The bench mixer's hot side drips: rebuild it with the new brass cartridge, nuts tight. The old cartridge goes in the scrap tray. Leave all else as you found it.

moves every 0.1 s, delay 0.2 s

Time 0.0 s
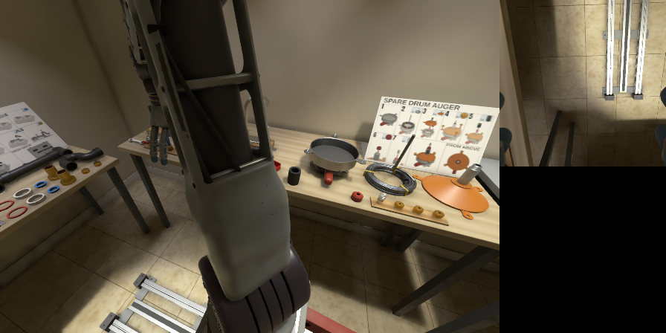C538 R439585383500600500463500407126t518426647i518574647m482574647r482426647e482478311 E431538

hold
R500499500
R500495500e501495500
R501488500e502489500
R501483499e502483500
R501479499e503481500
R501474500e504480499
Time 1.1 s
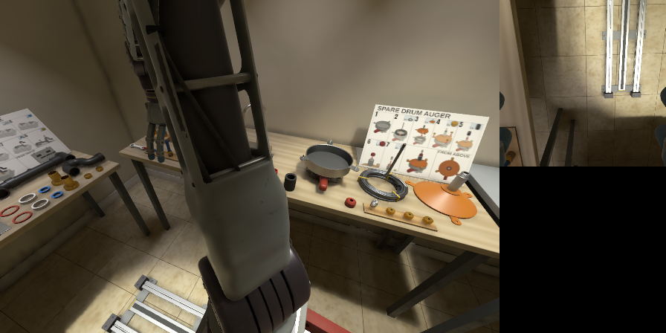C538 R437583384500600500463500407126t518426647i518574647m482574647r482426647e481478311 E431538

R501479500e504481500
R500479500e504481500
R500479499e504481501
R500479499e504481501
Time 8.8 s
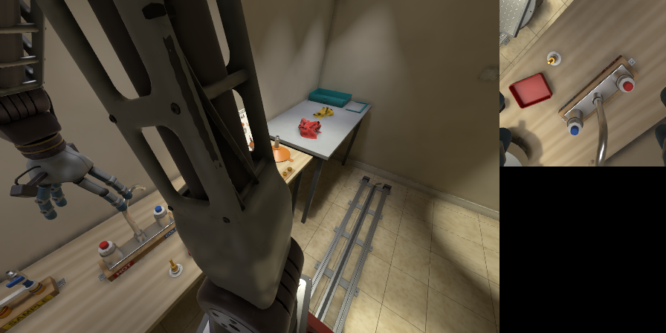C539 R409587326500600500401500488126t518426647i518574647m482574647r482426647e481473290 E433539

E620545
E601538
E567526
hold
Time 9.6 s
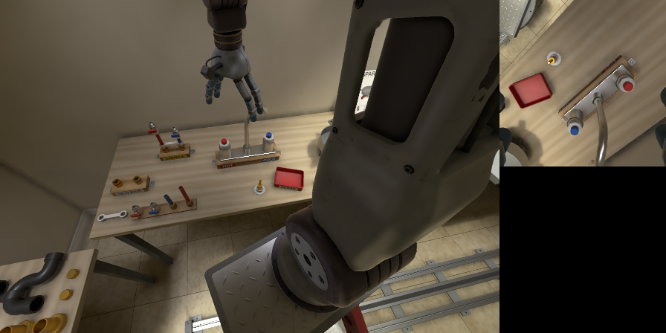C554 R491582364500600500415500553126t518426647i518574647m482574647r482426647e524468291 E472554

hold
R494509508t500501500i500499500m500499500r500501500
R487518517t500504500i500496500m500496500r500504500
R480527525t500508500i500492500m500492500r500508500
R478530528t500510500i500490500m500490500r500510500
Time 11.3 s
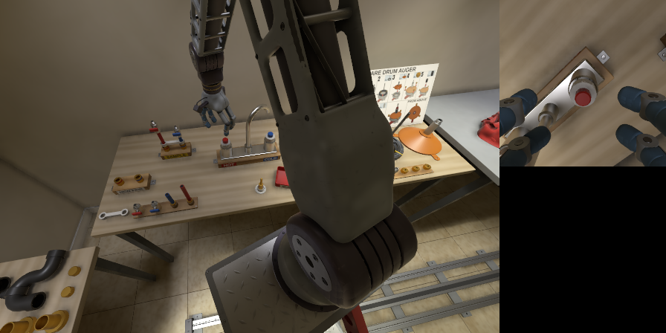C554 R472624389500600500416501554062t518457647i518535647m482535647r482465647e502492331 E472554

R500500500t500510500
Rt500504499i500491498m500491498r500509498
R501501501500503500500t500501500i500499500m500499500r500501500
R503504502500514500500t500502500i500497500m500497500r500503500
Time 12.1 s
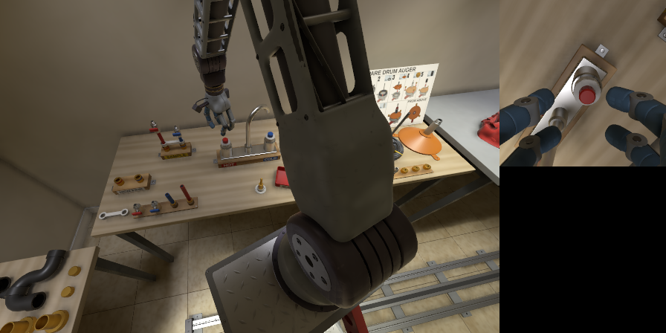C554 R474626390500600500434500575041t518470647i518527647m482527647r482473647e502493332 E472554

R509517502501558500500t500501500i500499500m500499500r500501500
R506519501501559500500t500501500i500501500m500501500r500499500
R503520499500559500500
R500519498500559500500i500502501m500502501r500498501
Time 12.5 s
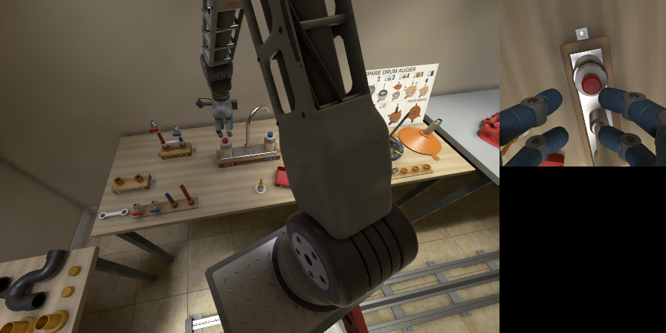C554 R478633391500600500511500599031t518475646i518522645m482522645r482478645e503495336 E472554

R497519497500558500500
R494517496500558500500
R493514496500559500500
R492511498501559500500
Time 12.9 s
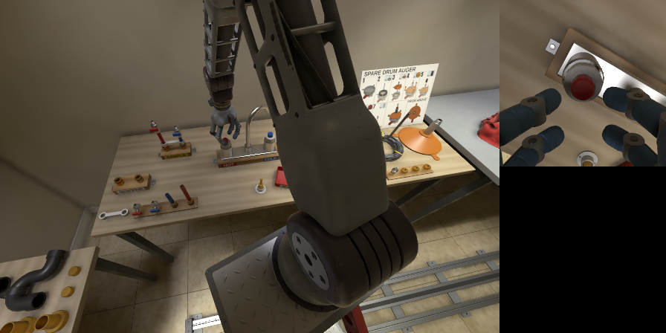C554 R478641390500600500582500557034t518475646i518525647m482525647r482475647e501500340 E472554

R491508500501559500500
R491506502500558500500
R492504503500555500500
R494503503500545500500
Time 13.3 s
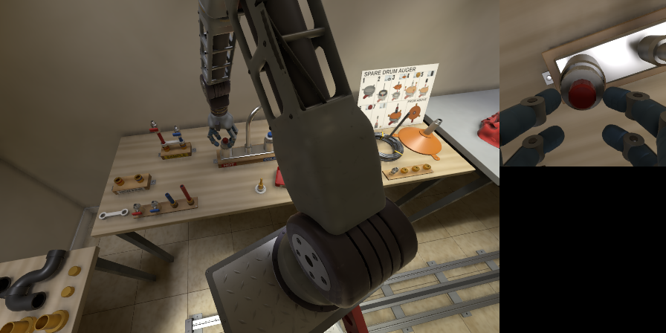C554 R474646389500600500594500466034t518475646i518525647m482525647r482475647e497504342 E472554

R496502502500531500500
R498502502500516500500
hold
hold
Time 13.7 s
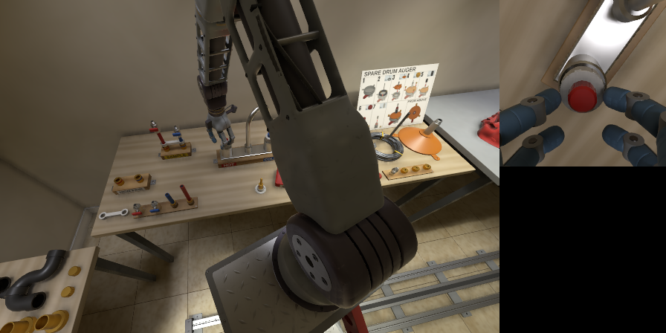C554 R472647390500600500568500427034t518475646i518525647m482525647r482475647e496505342 E472554

R500500500500499500500i500499500m500499500r500501500
Rt500504500i500495500m500495500r500505500
R500500500500499500500t500507500i500492500m500492500r500508500
R500500500500498500500t500510500i500489500m500489500r500511500
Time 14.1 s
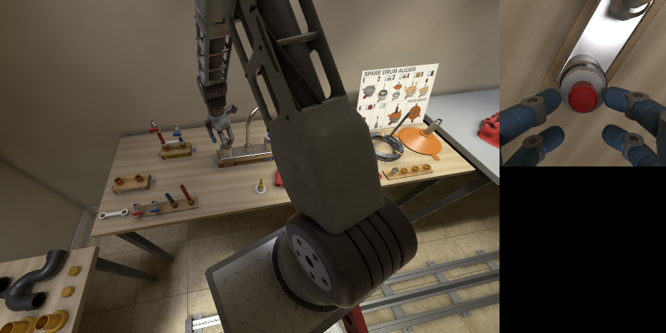C554 R472647390500600500567500426032t518476646i518524647m482524647r482476647e496505342 E472554

Rt500510500i500494500m500494500r500506500
R501500500500497500500t500504501i500500499m500494500r500506500
R502500499500487500500t500506497i500488495m500491496r500509496
R503501497500475500500t500517491i500471486m500476487r500524487
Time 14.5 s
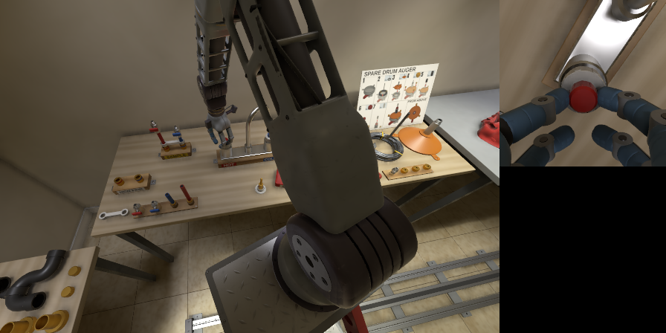C554 R472647390500600500569500427020t518483647i518519648m482515647r482485647e496505342 E472554

R505501496500460500500t500526485i500459477m500466478r500534478
R508500496500448500500m500473482r500527482
R509499498500442500500t500528484i500458474m500472481r500528481
R509499500500441500500t500529483m500471480r500529480
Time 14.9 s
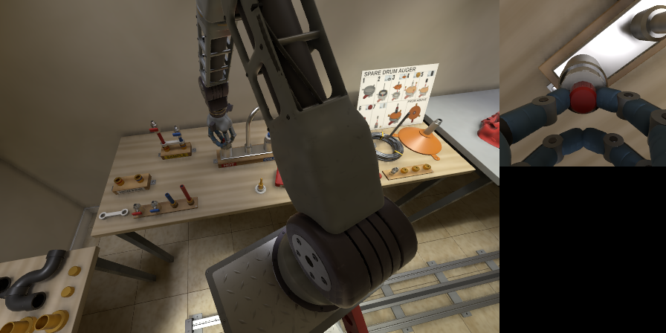C554 R473647389500600500593500464017t519484646i518517646m482505642r482495642e497505342 E472554

R509499502500441500500
R509498504500440500500i500458473
R507498506500440500500
R506498508500441500500
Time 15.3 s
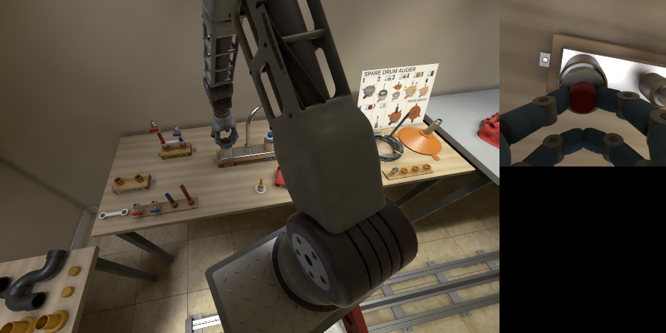C554 R477647389500600500588500547016t519484646i518517646m482505642r482495642e499504343 E472554

R504498509500441500500
R502498509500441501500
R500498510500441501500
R498498510500441500500
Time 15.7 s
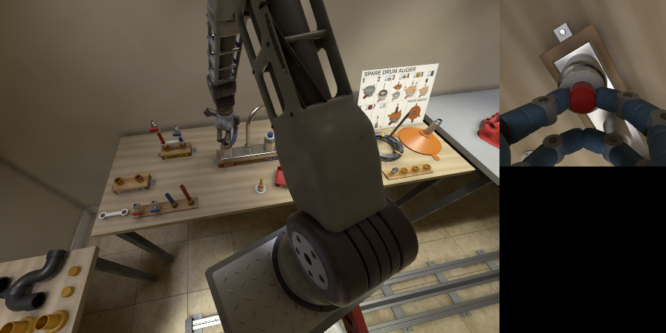C554 R480647393500600500511500599016t519484646i518516646m482505642r482495642e501505344 E472554

R496498509500440500500
R495498508500440501500
R493498507500441501500
R492498505500441500500
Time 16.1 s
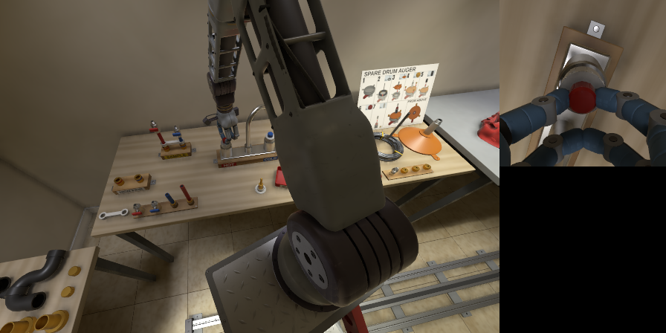C554 R479647396500600500440500580016t519484646i518516646m482505642r482495642e500506345 E472554

R491498503500441500500
R490498502499441500500
R490498499499441500500
R491498497500441500500
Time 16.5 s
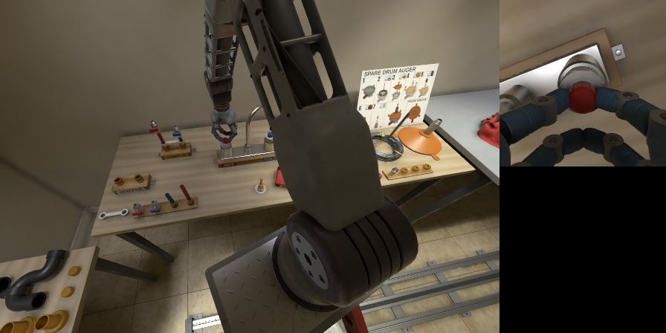C554 R476647398500600500400500507016t519484646i518516646m482505642r482495642e499508346 E472554

R492498495500441500500
R493498494500442500500
R495498494499450500500
R497498495499461500500
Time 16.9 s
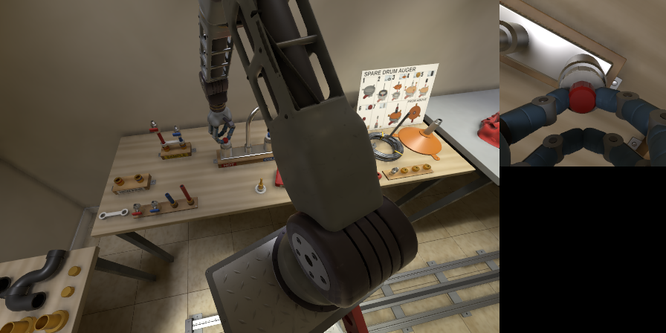C554 R472647396500600500437500422016t519484646i518516646m482505642r482495642e497508345 E472554

R499498497500478500500
hold
R500498500500499499500
hold
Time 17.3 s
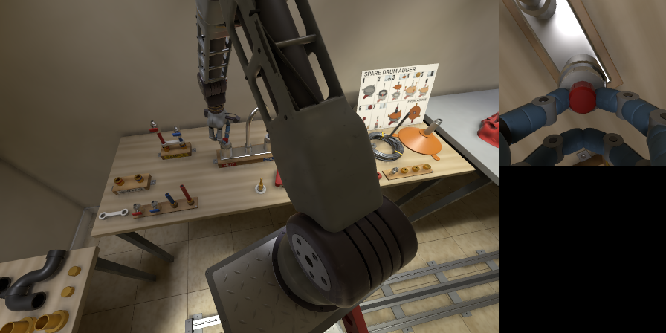C554 R471647395499600500469500405016t519484646i518516646m482505642r482495642e496507344 E472554

hold
R500498500
hold
R500497500
R500496500t500530482m500470479r500530479
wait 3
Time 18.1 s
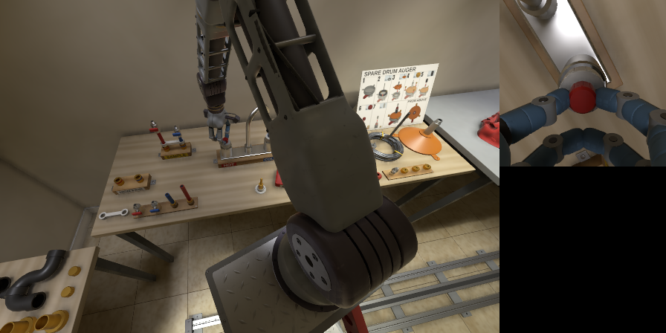C554 R471647395500600500469500405016t519484646i518517646m482505642r482495642e496507344 E472554

Rt500516493i500476490m500484491r500516491
R500497500500501500500t500500501i500499500m500499500r500501500
Rt500499500i500501500m500501500r500499500
R500498500500501500500
R500499500500501499500t500500499i500500499m500500499r500500499
R501500500500503499500t500500499m500500499r500500499
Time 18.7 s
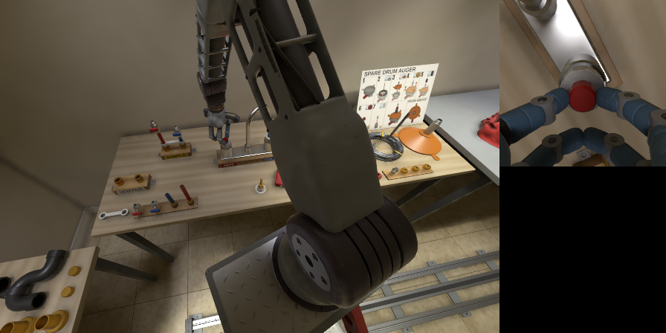C554 R471646395499600500469500405021t519482647i518519647m482506643r482494643e496507344 E472554

R501500502500513500500t500496499i500503499m500504500r500496500
R502501504500525500500t500493500i500506500m500512503r500488503
R503500505500540500500i500506500m500513504r500486504
R505500506500552500500t500497501i500503500m500512503r500488503
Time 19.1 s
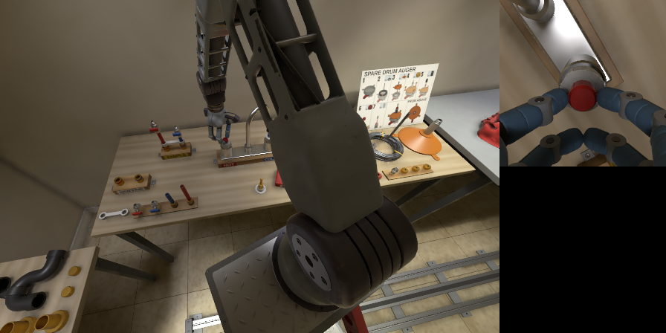C554 R471646395500600500461500408023t519481646i518520647m482508642r482492642e496507344 E472554

R508500505500558500500t500500501m500507502r500493502
R509501504500560500500i500499500m500504501r500496501
R509500502500560500500t500501500m500503501
R509500500500559500500
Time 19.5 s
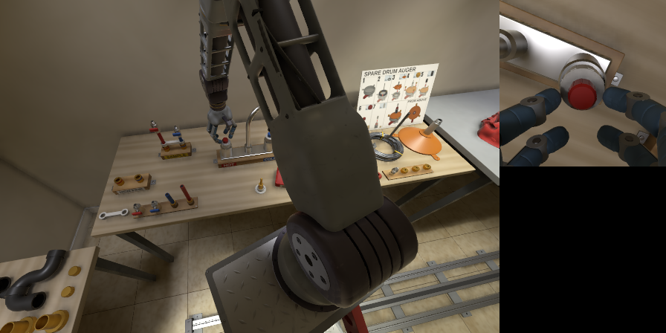C554 R473646397500600500411500454034t519475647i518525646m482521646r482479646e498507345 E472554

R509500498500559500500
R509500496500559500500r500499500
R507500495500559500500
R506500493500559500500
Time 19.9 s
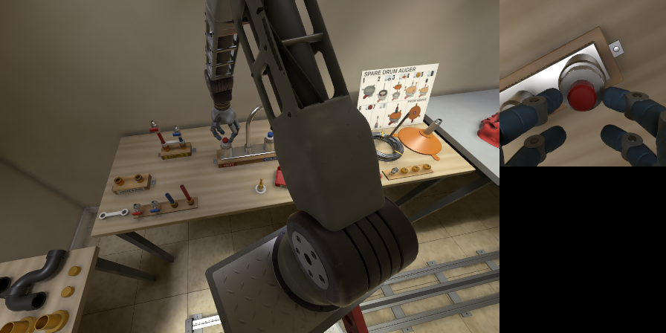C554 R477646398500600500407500538032t519476647i518524646m482524647r482477646e500507346 E472554

R504500492500559500500
R503500491500559500500
R501500490500559500500
R499500490500559500500
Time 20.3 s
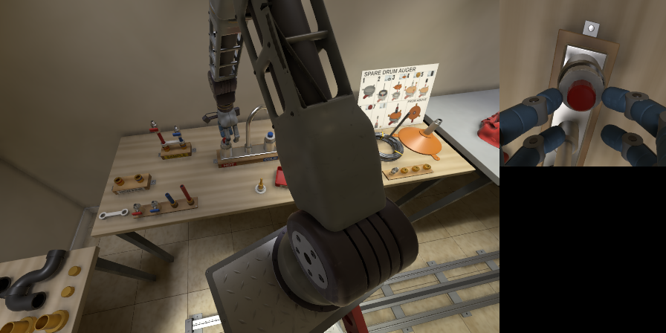C554 R480646395500600500468500595032t519476647i518524646m482524647r482476646e501505345 E472554

R496500491500559500500
R495500493500560500500
R493500494500560500500
R492500495500559500500
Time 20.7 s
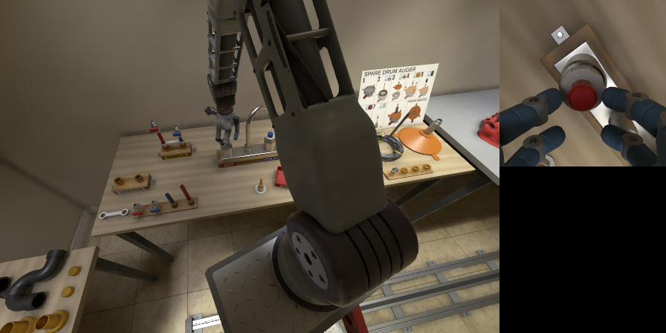C554 R479646391500600500560500580032t519476647i518524647m482524647r482476646e500503343 E472554

R491500497500559499500
R491500499500559500500
R491500501500559500500
R492500503500558500500
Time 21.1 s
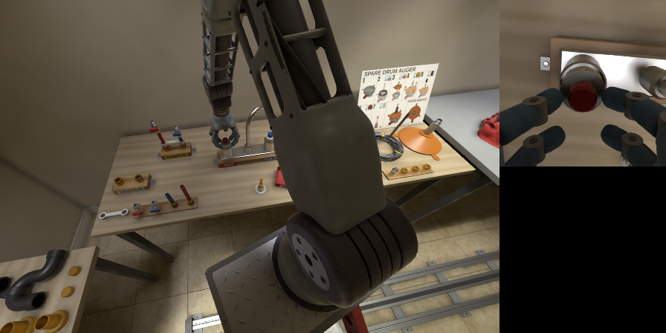C554 R476646389500600500599500517032t519476647i518524647m482524647r482476646e498503342 E472554

R493500504500550500500
R495500503500539500500
R497500502500522500500
R499500501
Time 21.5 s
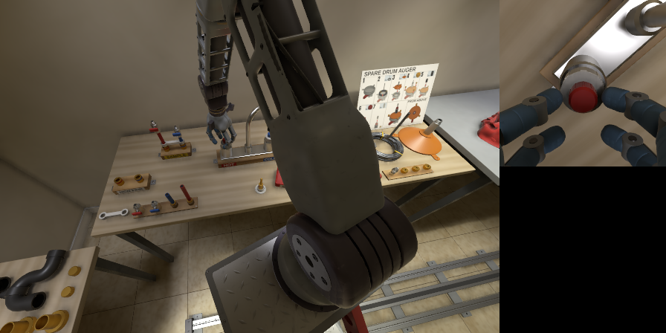C554 R473646390500600500580500440032t519476647i518524647m482524647r482476646e497505342 E472554

R500500500500501500500
hold
hold
hold
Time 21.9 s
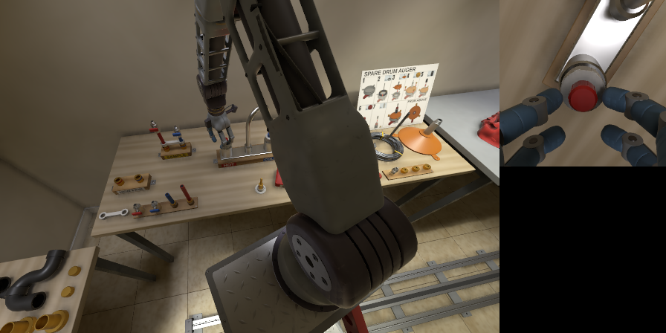C554 R472646390500600500567500426032t519476647i518524647m482524647r482476646e496505342 E472554

hold
R500501500
R500502500
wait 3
Rt500504500i500497500m500496500r500503500
R501500500500499500500t500507500i500493500m500493500r500507500
Rt500510500i500490500m500490500r500510500
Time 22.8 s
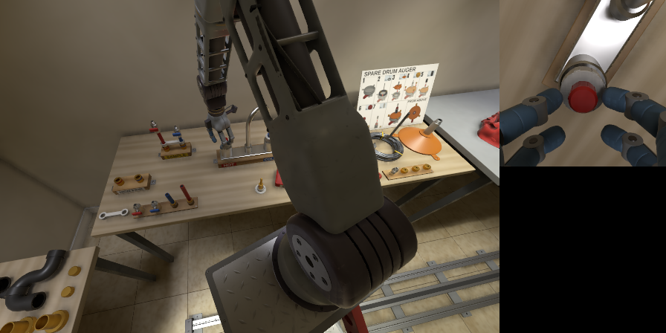C554 R472646390500600500567500426032t519476647i518524647m482524647r482476646e496505342 E472554

R500500500500499500500t500505500i500493500m500495500r500510500
R500500499500499500500t500499500i500500499m500494500r500505500
R500500499500496500500t500504499i500495498m500496499r500502499
R501500499500487500500t500511496i500487495m500489495r500509496
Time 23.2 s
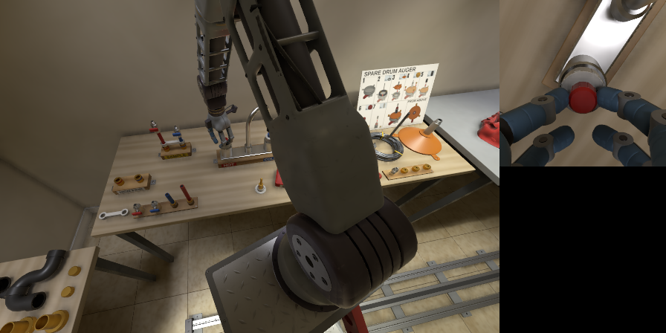C554 R472646390500600500568500427021t519482647i518519647m482516647r482486647e496505342 E472554

R503500498500475500500t500517493i500479492m500483491r500516492
R506500496500460500500t500517493i500476490m500482491r500517491
R508500496500448500500m500488494r500512494
R509500498500442500500m500489495
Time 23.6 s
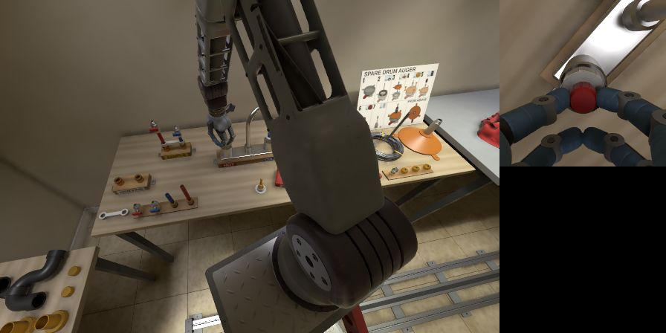C554 R473646390500600500585500447018t519484647i518518646m482506642r482494643e496505342 E472554

R509499500500441500500
R509499502500441500500
R509500504500441500500
R508500506500441500500
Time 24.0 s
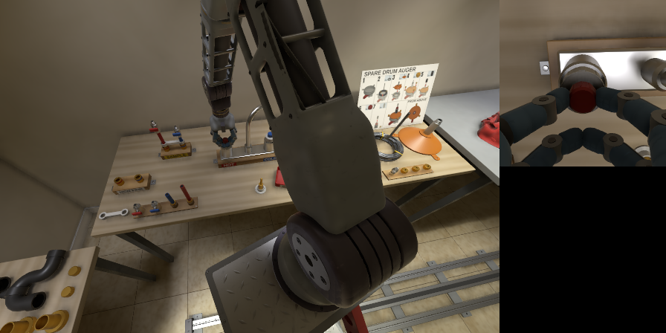C554 R477646389500600500593500537018t519484647i518517646m482505642r482494643e499504342 E472554

R506499507500440500500
R505499508500440500500
R503500509500441500500
R501500510500441500500
